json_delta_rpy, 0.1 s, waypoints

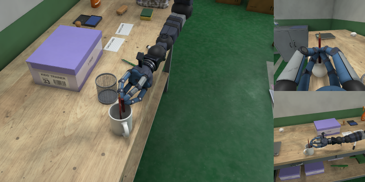R 451 -84 131, 98 -19 -8, -19 -68 -71, 5, tips 0 -10 145, 10 2 146, 1 12 146, -10 0 146. Base. Camera 953 114 698, -68 -21 -70, -30 95 0

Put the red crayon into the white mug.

{"arm": {"position": {"x": 0.1, "y": 0.0, "z": -2.7}, "rotation": {"roll": -0.2, "pitch": 0.5, "yaw": 0.0}, "grip": 0.00, "thumb": {"thumb_x": -1.0, "thumb_y": 7.6, "thumb_z": -4.1}, "index": {"index_x": -15.2, "index_y": -6.1, "index_z": -9.7}, "middle": {"middle_x": -5.0, "middle_y": -13.2, "middle_z": -7.8}, "ring": {"ring_x": 13.0, "ring_y": 7.4, "ring_z": -7.1}}, "base": {"forward": 0.0, "left": 0.4, "turn_left": 0.0}}
